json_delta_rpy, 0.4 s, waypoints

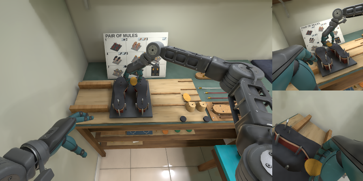R 575 -415 1000, 1 1 -100, 71 70 1, 39, tips 15 20 124, 23 74 126, 6 74 125, -10 42 57. L 437 -51 1107, -14 -39 -91, -70 69 -18, 96, tips 15 12 123, 21 -106 124, 4 -106 125, -13 -107 122. Head -46 50. Camera 213 -56 1522, 44 -46 -77, -72 -69 0

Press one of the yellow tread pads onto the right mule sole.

{"right": {"position": {"x": 59.6, "y": 44.7, "z": -1.0}, "rotation": {"roll": -0.1, "pitch": -0.3, "yaw": 0.0}, "grip": 0.26, "thumb": {"thumb_x": 0.9, "thumb_y": 7.1, "thumb_z": -0.8}, "index": {"index_x": -0.1, "index_y": -2.9, "index_z": -0.6}, "middle": {"middle_x": -0.1, "middle_y": -3.7, "middle_z": -0.9}, "ring": {"ring_x": 0.0, "ring_y": -0.4, "ring_z": 0.2}}, "left": {"position": {"x": 0.0, "y": -0.1, "z": 0.0}, "rotation": {"roll": -0.1, "pitch": 0.0, "yaw": 0.0}}, "head": {"pan": 0.1, "tilt": 0.0}}
